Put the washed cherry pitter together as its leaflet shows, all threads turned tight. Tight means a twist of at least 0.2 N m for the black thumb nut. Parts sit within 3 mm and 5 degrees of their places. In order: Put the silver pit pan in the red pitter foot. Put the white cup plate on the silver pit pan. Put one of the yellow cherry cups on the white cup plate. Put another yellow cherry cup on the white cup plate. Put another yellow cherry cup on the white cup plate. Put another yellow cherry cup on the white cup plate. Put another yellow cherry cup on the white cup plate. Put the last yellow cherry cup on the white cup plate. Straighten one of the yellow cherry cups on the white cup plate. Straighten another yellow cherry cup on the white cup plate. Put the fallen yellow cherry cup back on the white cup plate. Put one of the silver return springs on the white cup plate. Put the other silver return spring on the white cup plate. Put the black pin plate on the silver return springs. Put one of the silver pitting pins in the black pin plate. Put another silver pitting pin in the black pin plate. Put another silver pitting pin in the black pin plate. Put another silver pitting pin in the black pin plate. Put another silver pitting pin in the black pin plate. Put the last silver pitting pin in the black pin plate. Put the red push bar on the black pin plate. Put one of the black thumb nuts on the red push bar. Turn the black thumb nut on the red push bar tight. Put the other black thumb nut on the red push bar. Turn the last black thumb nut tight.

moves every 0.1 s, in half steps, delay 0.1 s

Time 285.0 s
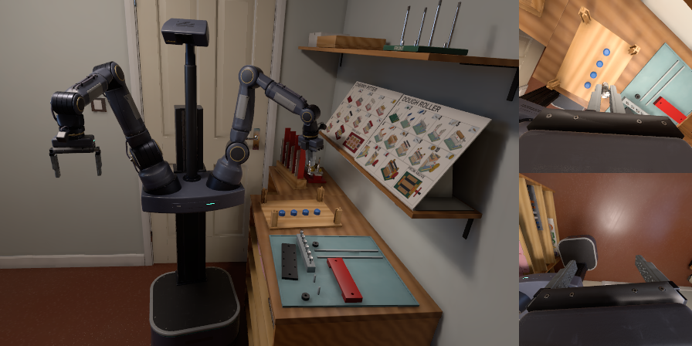C522 R363608492500600500404500471110e361537569 L569620593514599510560499420014e494533616

L503454632502502499500
L504454633e480498485
L503454632
L502454634
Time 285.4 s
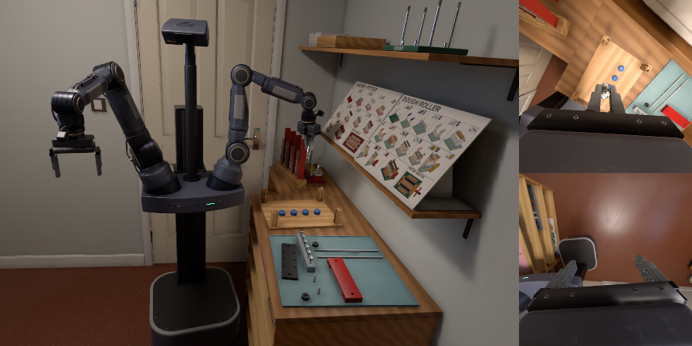C522 R363608492500600500404500471110e361537569 L570609624514599510560499420014e486532613

L503456630
L505456629
L503458625
L503460617
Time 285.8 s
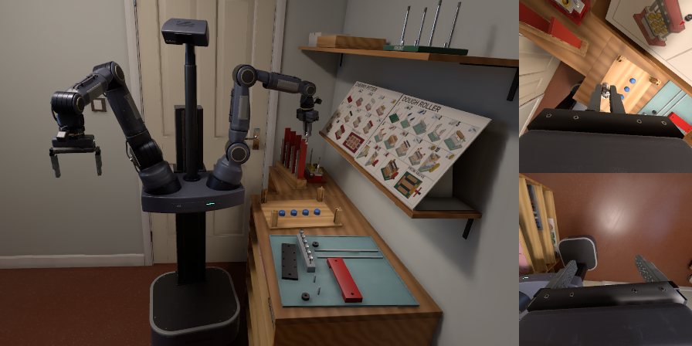C522 R363608492500600500404500471110e361537569 L570600650514599510560499420014e493532614

L502470588
L501482554
L500492525
hold
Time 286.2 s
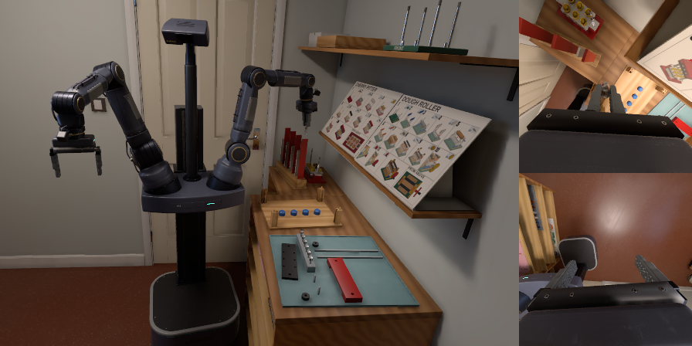C522 R363608492500600500404500471110e361537569 L571595666514599510560500420014e499533615

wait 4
L500500500
hold
hold
B496501500
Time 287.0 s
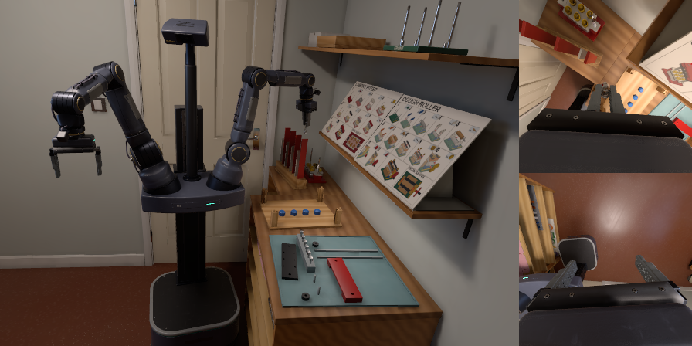C522 R363608492500600500404500471110e361537569 L571594667514598510560500420014e500533615

B485503500
B470507500
B457510500
B448512501
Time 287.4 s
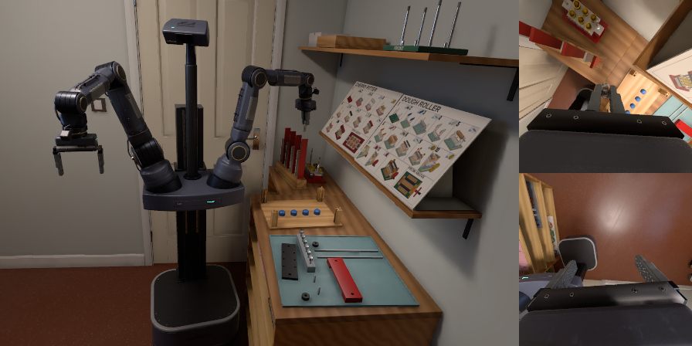C522 R362608503500600500404500471110e360537581 L570594678514598510560500420014e499533626

B444512501
L500500500 B447512501
B455510500
B467507500
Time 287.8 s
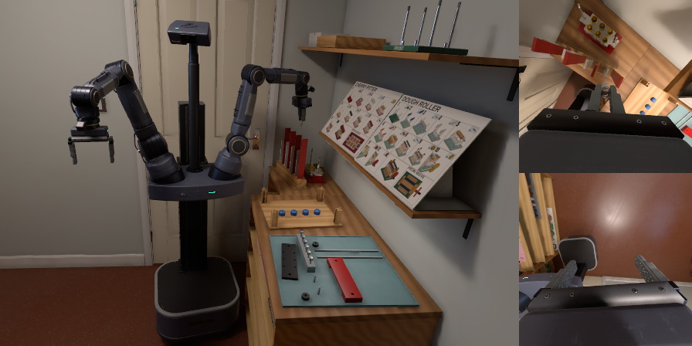C522 R361608526500600500404500470110e359537603 L568595701514599510560500420014e497533649

B483504500
hold
hold
hold
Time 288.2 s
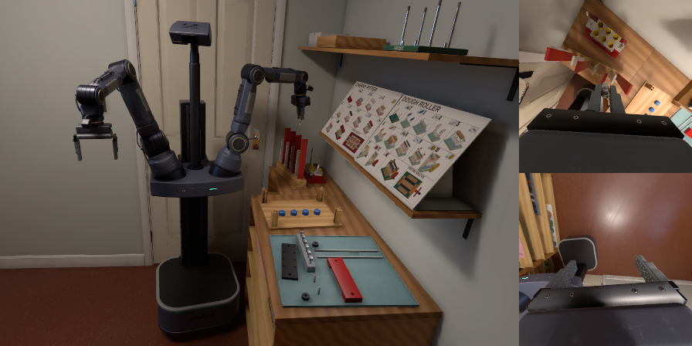C522 R361608530500600500404500470110e359537607 L568595705514599510560500420014e497533653

hold
hold
hold
hold
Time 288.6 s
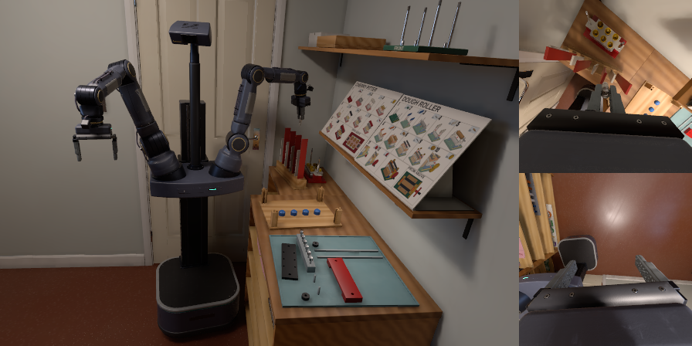C522 R361608530500600500404500470110e359537607 L568595705514599510560500420014e497533653

L509506514
L521516531
L538532559
L552546582
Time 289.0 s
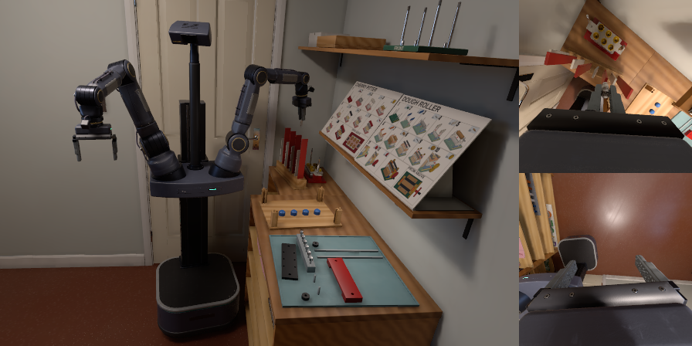C522 R361608530500600500404500470110e359537607 L571597709514599510560500420014e501534654

L561558596
L565566601
L561566602
L559568603
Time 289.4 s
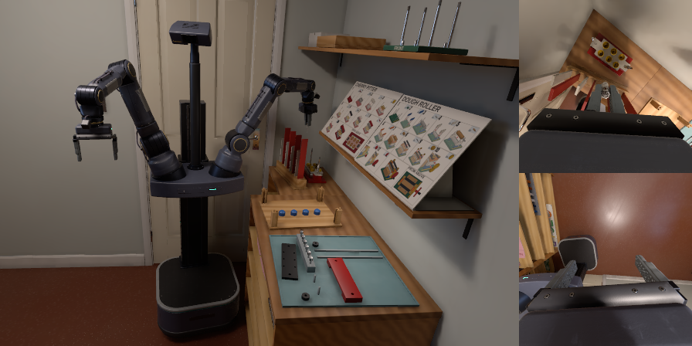C522 R361608530500600500404500470110e359537607 L585611731513599510560500420014e530549664

L557568601
L555568596
L545562578
L531558557
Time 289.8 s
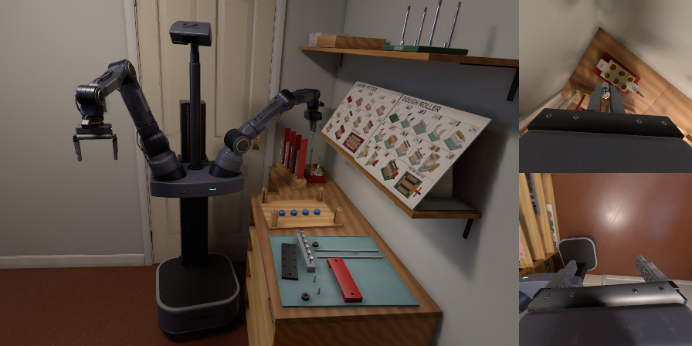C522 R361608530500600500404500470110e359537607 L597626751513599510560500420014e543570682

L516548530
L506538513
L503520501
L500508500
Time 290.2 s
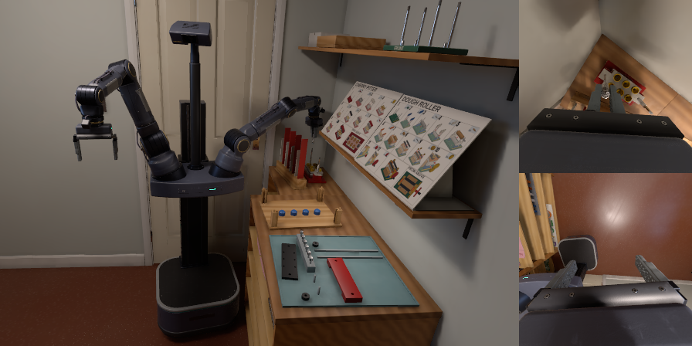C522 R361608530500600500404500470110e359537607 L599634756514599510560500420014e544576687

hold
hold
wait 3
L497496497
hold
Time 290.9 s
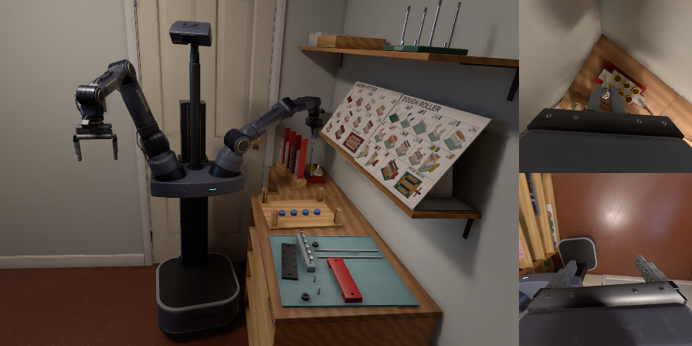C522 R361608530500600500404500470110e359537607 L599634755514599510560500420014e544576687

hold
hold
L498508501
L500518500
L500524500
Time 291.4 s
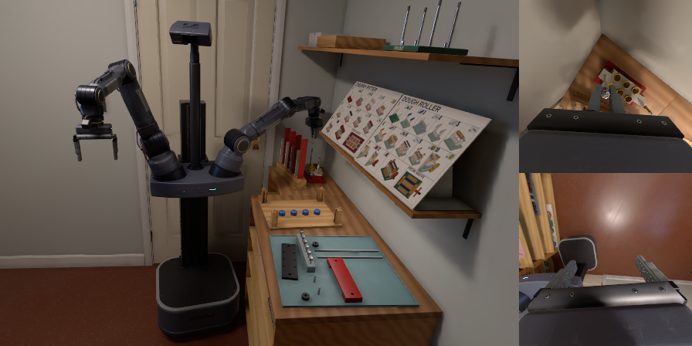C522 R361608530500600500404500470110e359537607 L599635755514599510560500420014e545576686

L499522498
L499516498
L500510500
L498512501
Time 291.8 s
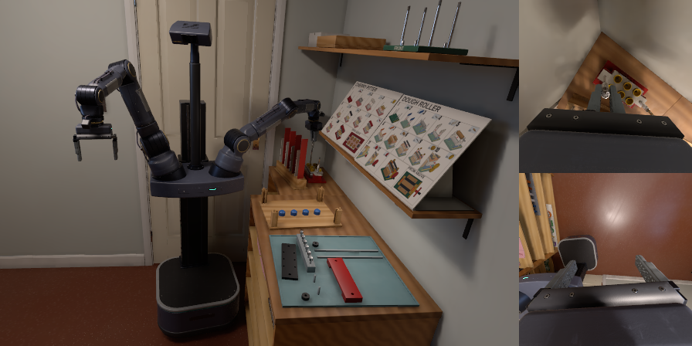C522 R361608530500600500404500470110e359537607 L600640755514599510560500420014e545577686

L497516499
L497520499
L498522501
L500516500
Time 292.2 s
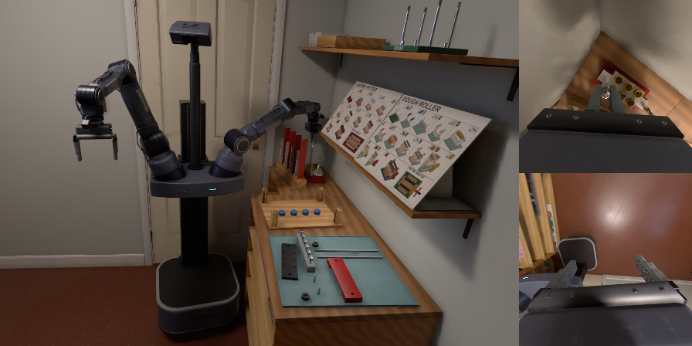C522 R361608530500600500404500470110e359537607 L599644755514599510560500420014e546578686

hold
L497498499
hold
L497500499
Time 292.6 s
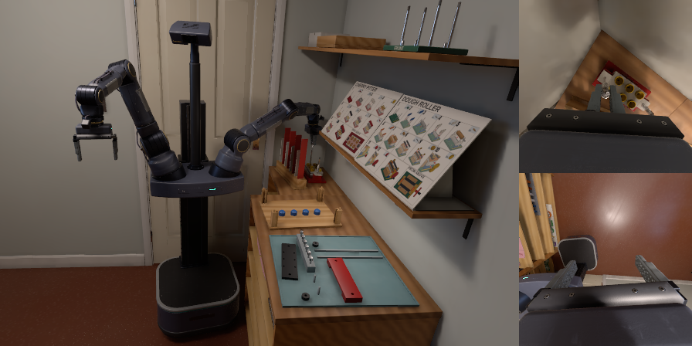C522 R361608530500600500404500470110e359537607 L600645755514599510560500420014e546578686

L497520499
L497542499
L500568500
L500580500
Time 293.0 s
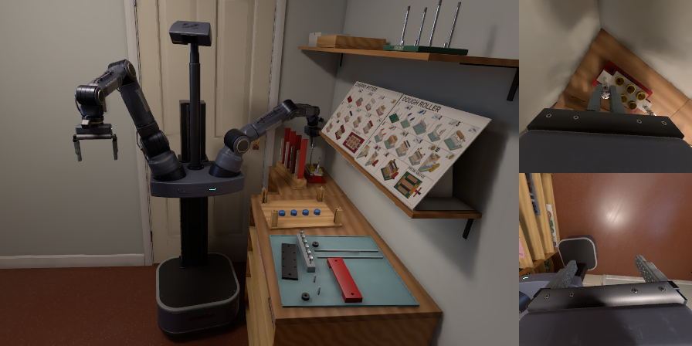C522 R361608530500600500404500470110e359537607 L599650755514599510560500420014e547579686

L498576501
L497556499
L497534499
L499518498
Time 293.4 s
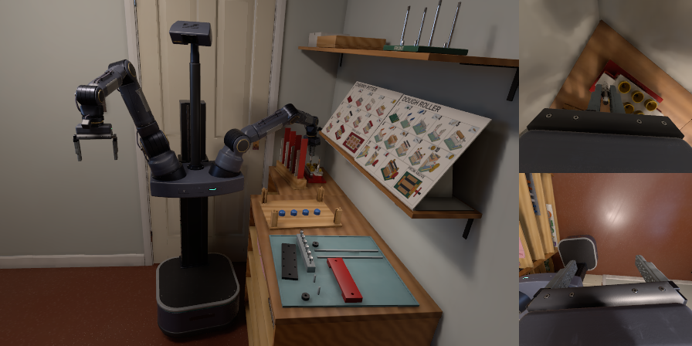C522 R361608530500600500404500470110e359537607 L599665755514599510560500420014e549585687

L500506500
hold
hold
L497500499500498500511
hold
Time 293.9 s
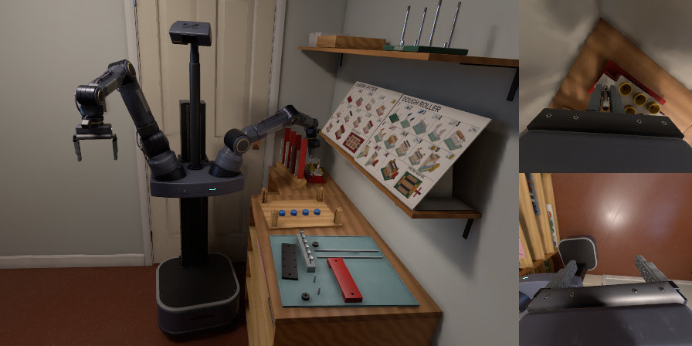C522 R361608530500600500404500470110e359537607 L599667755514599510560500420014e550586687

hold
L500500500
L498496501
L498480501
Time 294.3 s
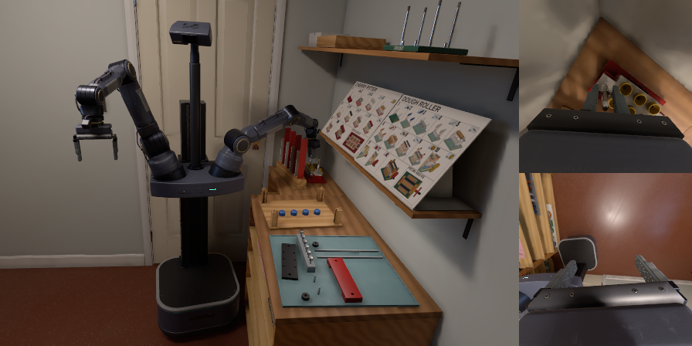C522 R361608530500600500404500470110e359537607 L600668755514599510561500420025e550586687

L498454501
L498418501
L497386499
L497368499
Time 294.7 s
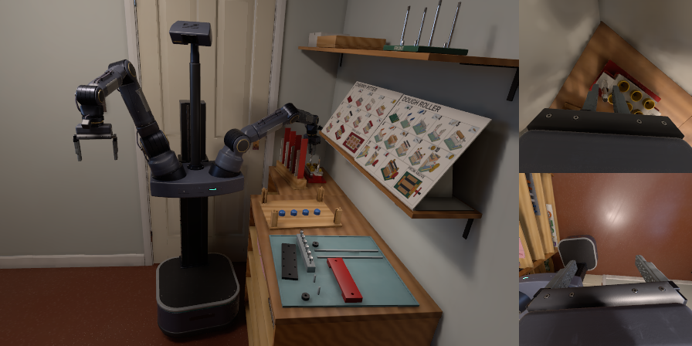C522 R361608530500600500404500470110e359537607 L600656755514598510561500420025e547580686

L497364499500500500540
L497382497500500500540
L497400491500500500540
L494428468500502500540
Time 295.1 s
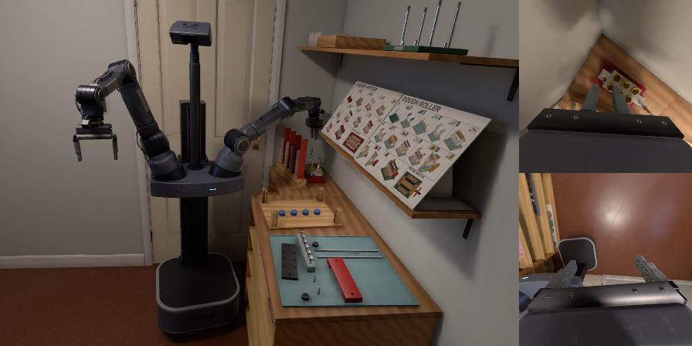C522 R361608530500600500404500470110e359537607 L599632755514598511561500420025e544575686

L491452448500502500540
L489470441500504500532
L487482447501510502500
L482486447499520503500
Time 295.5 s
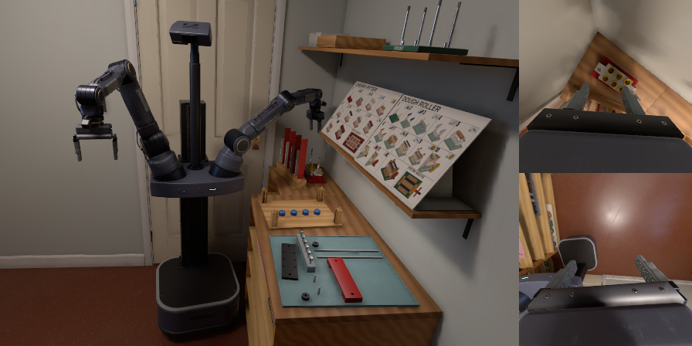C522 R361608530500600500404500470110e359537607 L598620745514598510559500419065e541563676

L479486437499530503500
L471480411499544503500
L462474384499554504500
L455470370500560506500
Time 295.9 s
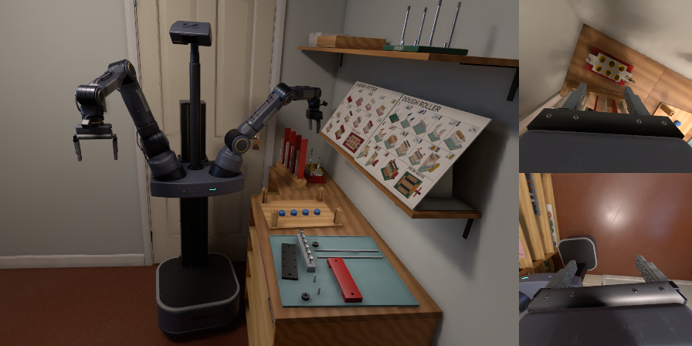C522 R361608530500600500404500470110e359537607 L593617729514599506536501407070e531550664

L454472368500562506500
L454476368500562506500
L456480365500560506500
L459488368497556505500
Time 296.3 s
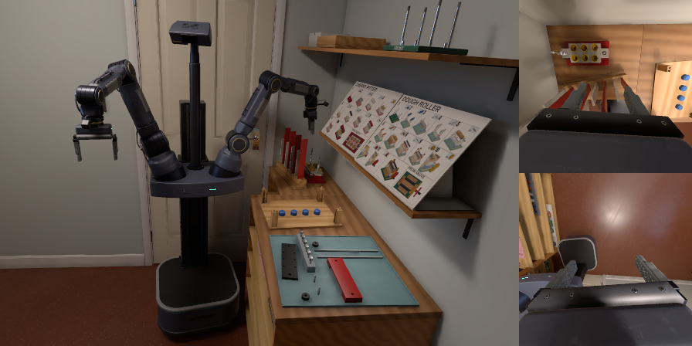C522 R361608530500600500404500470110e359537607 L583612701512599501492502400070e511537655

L459496364497554505500
L463506363499550504500
L466512366499544504500
L468522365499540504500
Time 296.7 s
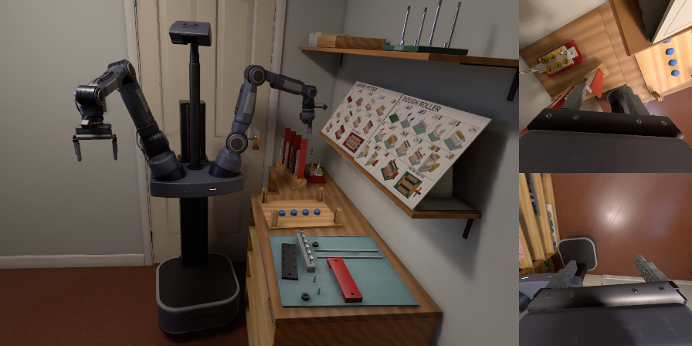C522 R361608530500600500404500470110e359537607 L575612672509600497455501411070e495533656

L471530368501534504500
L474538370501530502500
L477544373501528502500
L477548373501526502500
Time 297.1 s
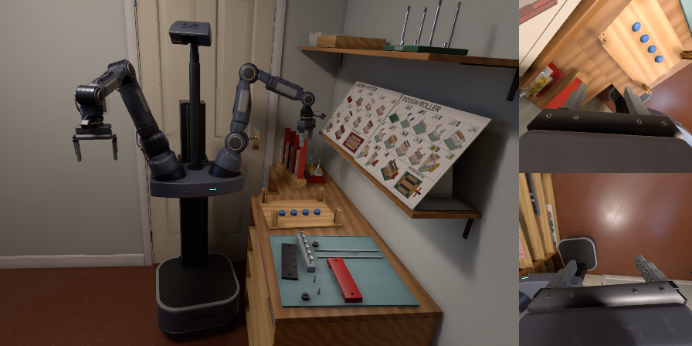C522 R361608530500600500404500470110e359537607 L569619644506600496434501425070e493533658

L479552372501524502500
L480552374500522500500
L479552372500524500500
L480550376500524500500
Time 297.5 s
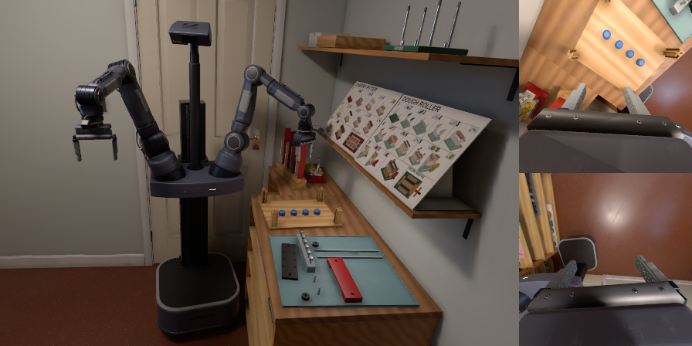C522 R361608530500600500404500470110e359537607 L564630617505600497422502438070e505536657

L480552374501524502500
L480552374501522502500
L478552375501522502500e591544443
L478552375500524500500e586552434
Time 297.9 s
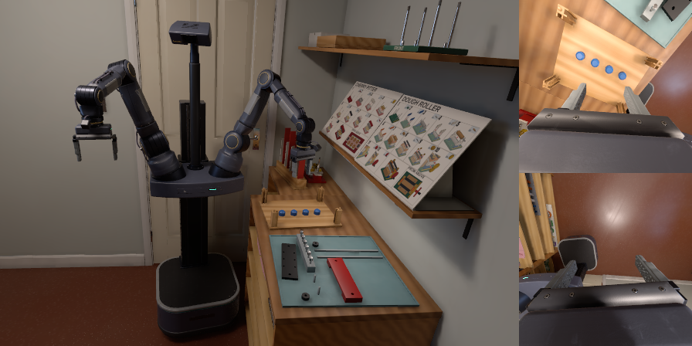C522 R361608530500600500404500470110e359537607 L559641590503600498412501452070e524543646

L480550376500524500500
L479552372500524500500
L478550375500522500500
L479550378500522500500
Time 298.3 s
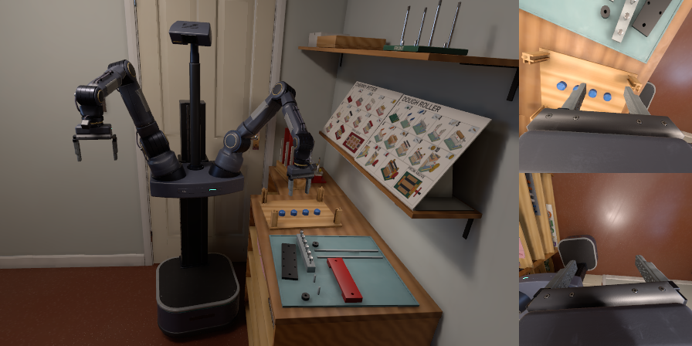C522 R361608530500600500404500470110e359537607 L555651566502600498406501466070e536553633

L480552376500524500500
L481552378500524500500
L481550378500524500500
L481548378500524500500
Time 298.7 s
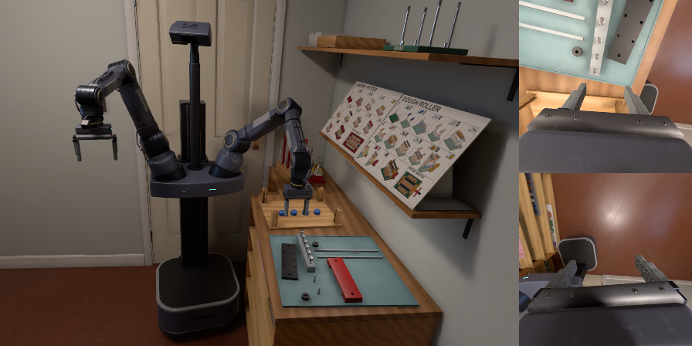C522 R361608530500600500404500470110e358537607 L550664536501600499401501485070e540573604

L482548382500522500500
L487542403500522500500
L490534425500520500500
L495532447500512500500
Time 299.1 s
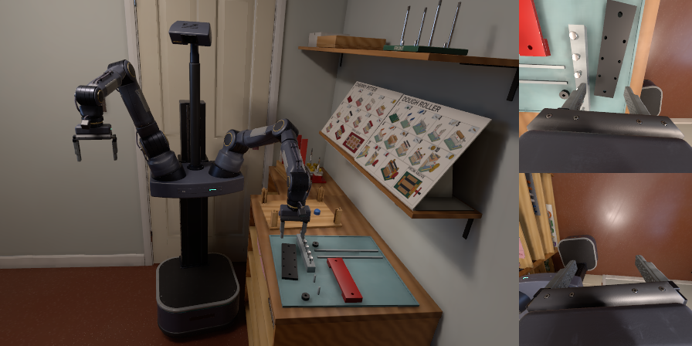C522 R361608530500600500404500470110e358537607 L546673515500600500400500499070e536587588

L496538461
L499542477
L499540490
L501524497
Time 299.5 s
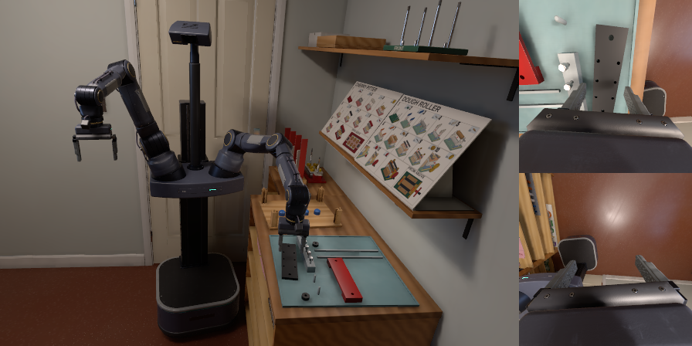C522 R361608530500600500404500470110e358537607 L545682505500600500400500505070e530601579

L501508502
hold
hold
hold
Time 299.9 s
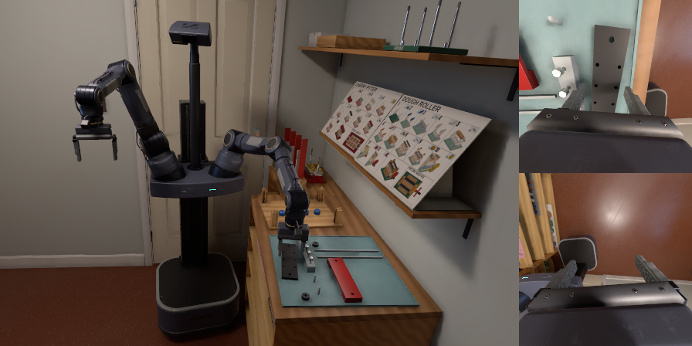C522 R361608530500600500404500470110e358537607 L545684505500600500400500505070e530602579

hold
L501498504
hold
L501498504
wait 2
L497512505500502500500
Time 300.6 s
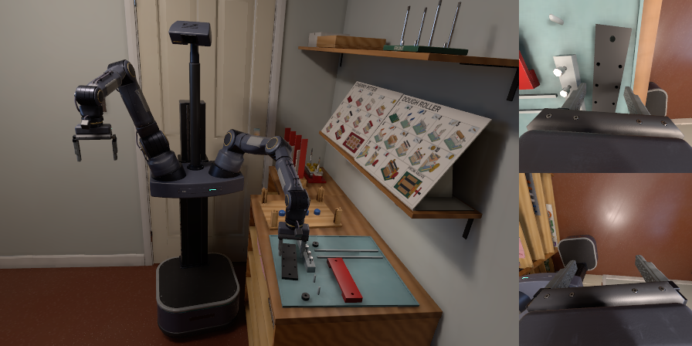C522 R361608530500600500404500470110e358537607 L545684506500600500400500505070e530602579

L496524508e509520501
L496532508e507522502
L497530505498500501479
L499518503
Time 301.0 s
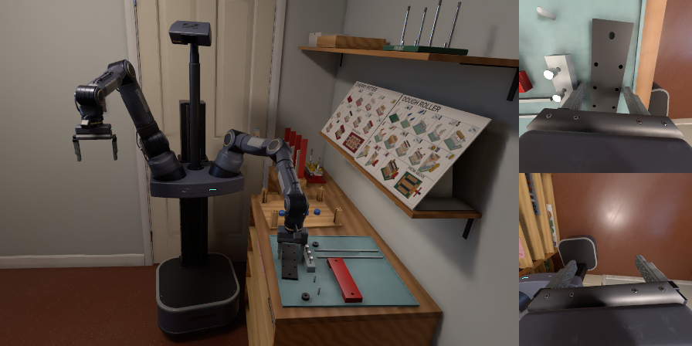C522 R361608530500600500404500470110e358537607 L545689506500600500400500506070e531604579

L501506502500500500500
L501500502
L499500503
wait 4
L499480503
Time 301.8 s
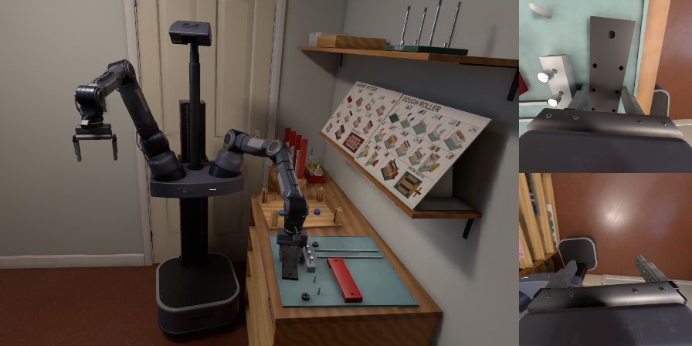C522 R361608530500600500404500470110e358537607 L545691506500600500400500506058e531605579

L499456504
L502422514
L502400531
L505398559
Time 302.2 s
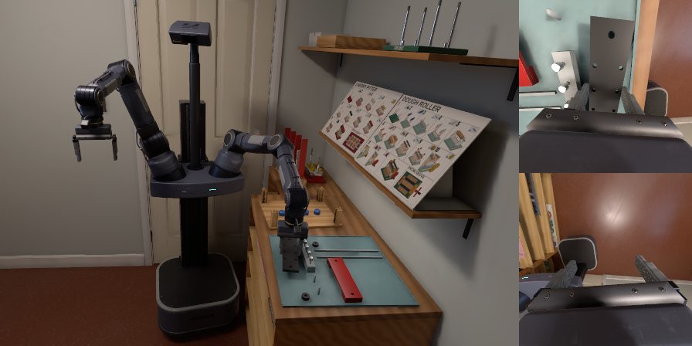C522 R361608530500600500404500470110e358537607 L545680508500600500400500506058e532599581

L505418587501498502500
L508432613
L508442628500496500500e529408608
L509446636
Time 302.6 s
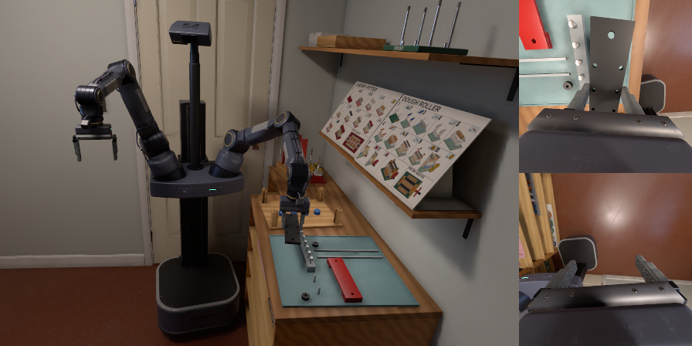C522 R361608530500600500404500470110e358537607 L546662531500600499400500504058e540573603

L509448636
L508448634501498502500
L508450634503496501500
L508450634503496501500
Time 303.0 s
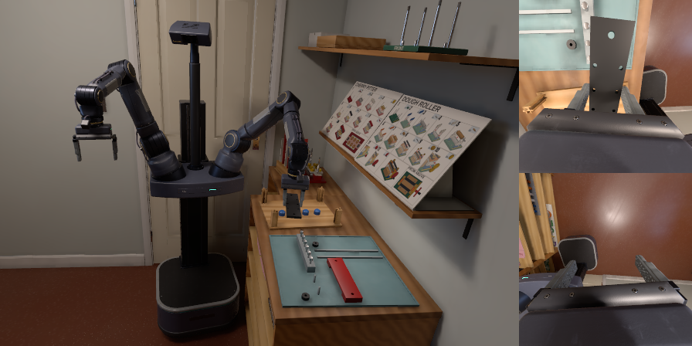C522 R361608530500600500404500470110e358537607 L548653555500600499400500502058e539560622

L508450634
L509448636500498500500
L508448634500496500500
L510448632
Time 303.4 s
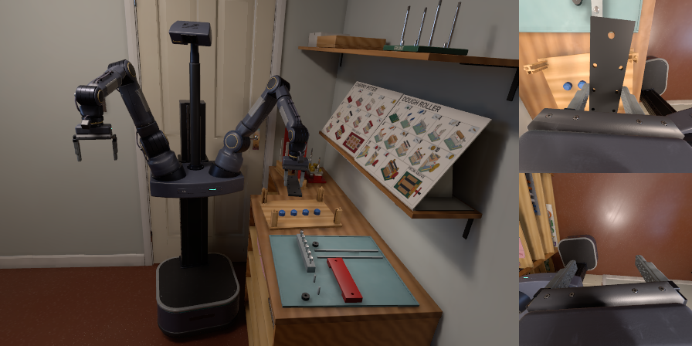C522 R361608530500600500404500470110e359537607 L550642587500600499400500500058e523542648

L510448632500498500500
L510450632500498500500
L510448633502496499500
L510448638
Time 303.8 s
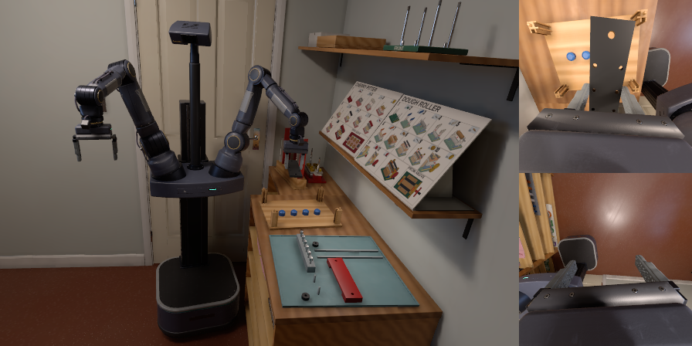C522 R361608530500600500404500470110e359537607 L553631614500600499400500498058e500534658

L510448638501498502500e413488503
L510448638501496502500e429492494
L512450631
L512450633502498499500
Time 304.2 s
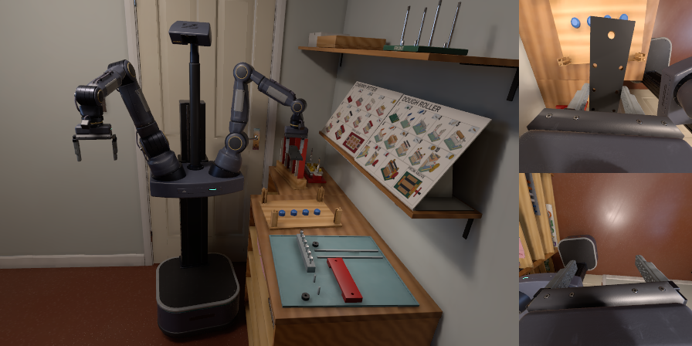C522 R361608530500600500404500470110e359537607 L554622638500600499400500495058e487533658

L514450639502498499500
L520454637502496499500
L529460634502496499500
L543470631502496499500
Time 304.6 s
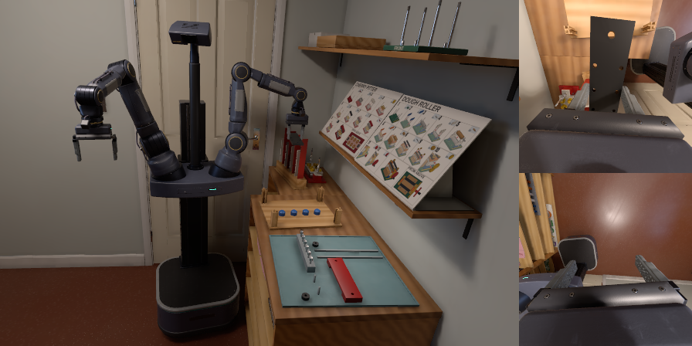C522 R361608530500600500404500470110e359537607 L559611670500600499400500493058e484532657

L558480630502496499500
L572494624
L583504618502496499500
L589510612502496499500
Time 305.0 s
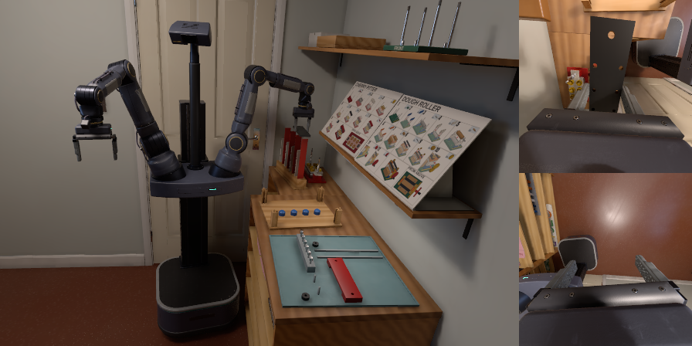C522 R361608530500600500404500470110e359537607 L573609695500600499400500491058e507536655

L595514610502496499500e649572523
L594522606e634588549
L586532608500498500500e615600569
L574546602e592606581
